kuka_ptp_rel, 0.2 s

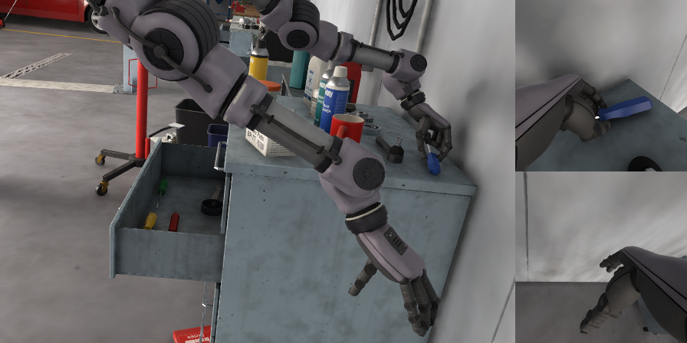R joints 51 -23 12 137 34 -137, 616 93 283, 0 0 -100, 100 0 0, 96, tips 15 -12 123, 26 105 124, 5 106 125, -16 106 122, -40 102 103. L joints 34 45 35 70 -51 -19, 529 662 371, 15 -34 -93, -92 -40 0, 19, tips 15 -32 123, 22 -69 125, 5 -63 125, -11 -40 63, -27 -38 56. Torso joints 592. Base. Camera 728 -592 739, -45 81 -37, 85 52 11

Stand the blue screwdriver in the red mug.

R: PTP_REL {A1 -0.68, A2 -0.01, A3 1.25, A4 0.40, A5 0.41, A6 -0.79}
L: PTP_REL {A1 -3.50, A2 1.98, A3 7.70, A4 -1.07, A5 -3.38, A6 6.75}
L: GRIP(1.7)
L: SET_thumb({thumb_x -2.1, thumb_y 11.1, thumb_z 6.0})
L: SET_index({index_x 0.1, index_y -1.9, index_z 1.2})
L: SET_middle({middle_x 0.0, middle_y -3.1, middle_z 1.7})
L: SET_ring({ring_x 0.0, ring_y 0.0, ring_z -1.3})
L: SET_little({little_x 0.0, little_y 0.0, little_z -1.4})
